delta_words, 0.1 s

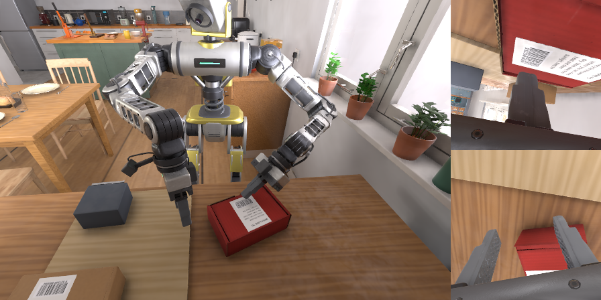R -98 400 301, 10 97 -22, -40 24 88, 60. L 66 464 413, -69 64 -33, 43 0 -90, 0. Base. Camera 564, 0 59 81, 100 -1 0

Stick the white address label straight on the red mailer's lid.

R right 0 L left 7 down 14 near 2 tipaway 0 open 1 B500500500
